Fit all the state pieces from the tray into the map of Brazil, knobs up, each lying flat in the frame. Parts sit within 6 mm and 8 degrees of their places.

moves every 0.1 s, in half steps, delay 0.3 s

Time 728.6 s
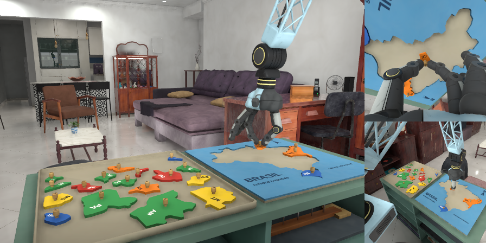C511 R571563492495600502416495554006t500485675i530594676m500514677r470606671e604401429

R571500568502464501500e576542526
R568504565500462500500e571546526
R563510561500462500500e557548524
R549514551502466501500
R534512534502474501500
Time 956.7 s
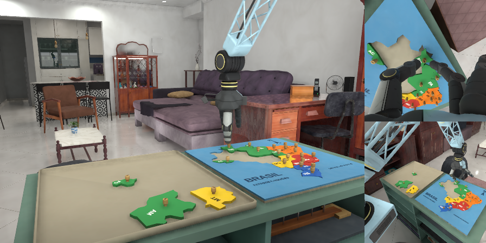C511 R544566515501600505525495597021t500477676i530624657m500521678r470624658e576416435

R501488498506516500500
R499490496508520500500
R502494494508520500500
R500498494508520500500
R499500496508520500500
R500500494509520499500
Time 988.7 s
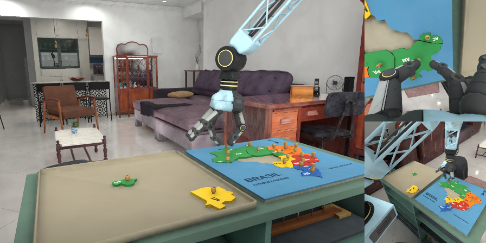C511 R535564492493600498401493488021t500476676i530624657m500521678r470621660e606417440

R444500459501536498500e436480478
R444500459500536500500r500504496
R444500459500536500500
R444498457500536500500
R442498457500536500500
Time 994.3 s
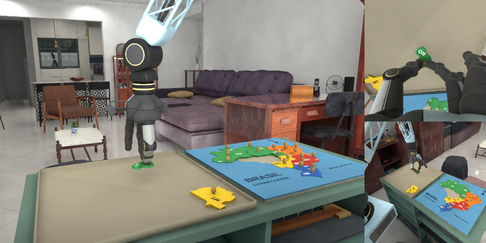C511 R475562445498600505462494592006t500483675i530597675m500513677r470598675e541405405

R551500524500462500500r500498501
R551500524500462500500
R549500526500462500500
R549500526498462499500e556502536
R550500526498462499500e558504535
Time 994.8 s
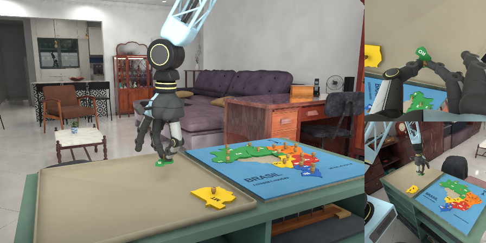C511 R490562452496600504429494570006t500483675i530594676m500513677r470595676e556403415

R550500526500462500500e558504531
R549500524500462500500e556504528
R549500524500462500500e556504528
R551500524500462500500e557506526
R551500524500462500500e557508524
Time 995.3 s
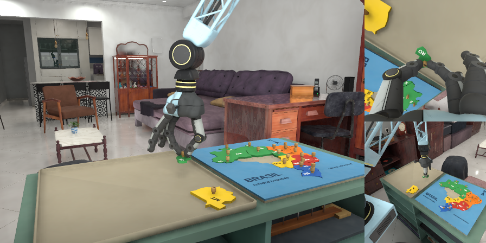C511 R501562458495600502410494544006t500483675i530594676m500513677r470595676e568403422

R550500526500462500500e557510524
R549500526500462500500e557510524
R549500524500462500500
R551500524500462500500
R549500524498462499500
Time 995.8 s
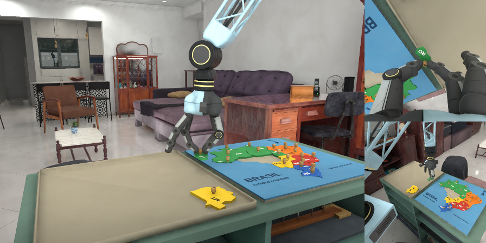C511 R515562465494600500401494509006t500483675i530594676m500513677r470595677e584405428

R549500526498462499500
R550500526500462500500
R549500524500462500500
R549500524500462500500
R549500526500462500500
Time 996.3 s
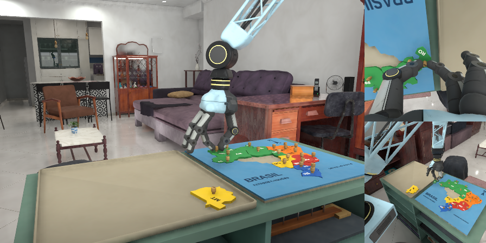C511 R528562472494600498404494473006t500483675i530594676m500513677r470595677e599408434

R549500526500462500500e555520511
R549504524500462500500e555522511
R547508523500462500500e551524512
R543512522500464500500e543524511
R538514518500466500500e536526511
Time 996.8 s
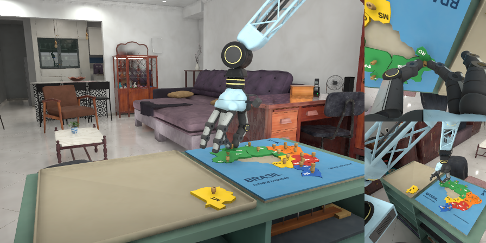C511 R543562479495600496422494438006t500483675i530594676m500513677r470595677e617414438

R529514515501470498500e527520508
R516510509501478498500
R507506504500488500500
hold
hold
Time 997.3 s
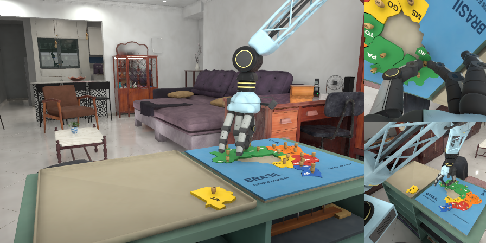C511 R552566483497600495444494418006t500483675i530594676m500513677r470595677e626420440

hold
R501514498500502500500
R501528498
R500532500500502500500
R500524500
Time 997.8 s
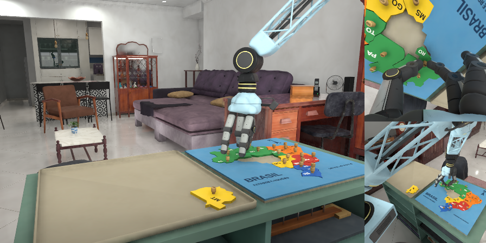C511 R552567483497600495445494417006t500483675i530594676m500513677r470595677e627420441

R500514500
R500506500502502501500
R499504497t500511496m500485494
R499502497500502500500
R498500499
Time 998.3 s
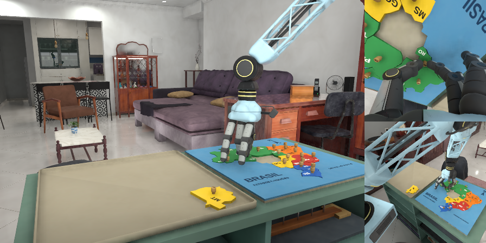C511 R552573483497600495444494418006t500483675i530594676m500513677r470595677e625423443

R498500499500502500500
hold
hold
R500500500t500508497m500488495
Rt500503499m500496499
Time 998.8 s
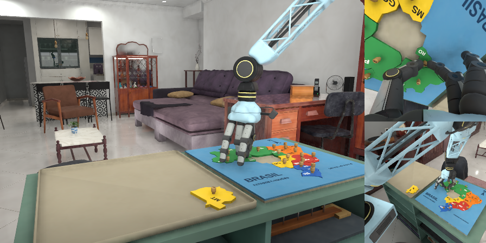C511 R552573483496600495442494419006t500484675i530594676m500513678r470595677e625423443

Rt500499500m500501500
hold
Rt500499500
Rt500499500m500501500
Rt500497500m500503500
Rt500494500i500510495m500506500r500510495
Rt500493500i500519489r500517491
Rt500493500i500520488r500519489
R500498500t500494500i500519487r500516489
R500484500t500498500i500513491r500512491
R501470498t500500501i500508493r500510492
